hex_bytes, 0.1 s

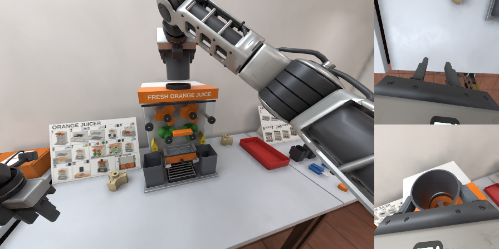R -35 -24 525, -5 46 89, 100 -1 7, 86. L -367 346 188, -1 99 15, 100 0 10, 42. Base. Camera 538, 0 42 91, 100 0 0

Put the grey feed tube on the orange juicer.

7D98008178137F28073ED8008008008008008009F3800800800
